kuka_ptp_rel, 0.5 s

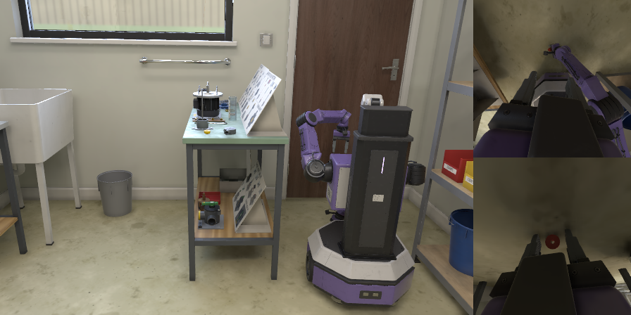R joints 76 -16 16 54 12 -26 91, 447 44 19, -7 36 -93, -98 -20 0, 50. L joints 139 11 55 80 110 100 -172, 500 30 568, 0 0 -100, -21 -98 0, 60. Torso joints 172. Base. Camera -1744 565 1248, 95 4 -32, 5 -100 2

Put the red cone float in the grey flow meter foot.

R: PTP_REL {A1 -0.09, A2 0.01, A3 -0.01, A4 -0.13, A5 0.01, A6 -0.12, A7 0.03}
R: GRIP(18.1)
